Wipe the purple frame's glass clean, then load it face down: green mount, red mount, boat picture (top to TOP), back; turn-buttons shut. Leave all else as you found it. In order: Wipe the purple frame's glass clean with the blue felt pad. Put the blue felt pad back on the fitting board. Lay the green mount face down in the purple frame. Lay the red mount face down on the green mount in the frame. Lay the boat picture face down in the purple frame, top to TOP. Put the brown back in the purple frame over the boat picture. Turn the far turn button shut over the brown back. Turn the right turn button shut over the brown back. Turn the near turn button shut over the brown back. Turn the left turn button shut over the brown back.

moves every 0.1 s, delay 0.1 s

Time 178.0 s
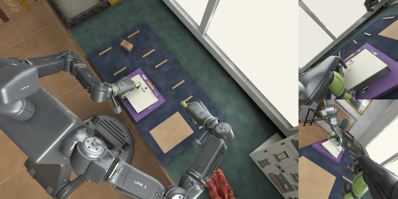C572 R535730307484596523444472578031t516515607i516578608m506544574r490540566l479539560e513684222 L472746338517598511419520444041t514492618i515416615m506457574r490460566l478461560e392727373

L495486497t500504499
L493480495t500501499
L492480495t500497501
L492483495t500495499
L494489497t500494496
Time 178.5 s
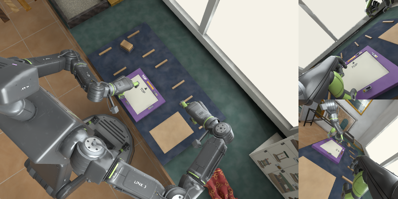C572 R535730307484596523444472578031t516515607i516578608m506544574r490540566l479539560e513684222 L470740337517598511419521444045t515496618i515416615m506457574r490460566l478461560e394726373

L497495499
L498498500
hold
hold
Lt509495503i500494502m500500503r500500501
Lt536478501i502475501m499494524r500502510l500500502
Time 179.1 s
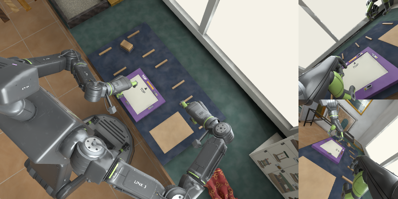C572 R535730307484596523444472578031t516515607i516578608m506544574r490540566l479539560e513684222 L468737336517598511419521444039t516490614i515416615m506457574r490460566l478461560e395725373

Lt552457490i504460495m497457550r497481544l498496524
Lt545439473i507453482m496405532r494432551l489466544
L499499500t514435463i508472486m496406503r493400519l486428529
Lt489449468i508486489m503439477r496423490l484426501
Lt485471480i505494495m503487491l489458485
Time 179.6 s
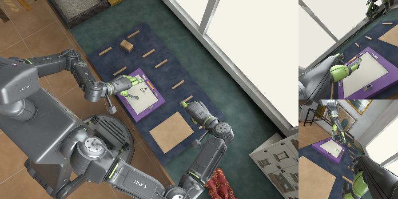C572 R535730307484596523444472578031t516515607i516578608m506544574r490540566l479539560e513684222 L468737336517598511419520444044t576426592i522363603m501370620r484395621l472424605e395725373

Lt491490494i503499500m503502502r500491492l498487491
Lt492503508i502508508m501538519r501514509l499500499
Lt488513517i502519516m501587502r504567515l504533514
Lt480519518i502525517m501596457r507598481l513572499
Lt479515511i501518511m501560442r506576447l515573467
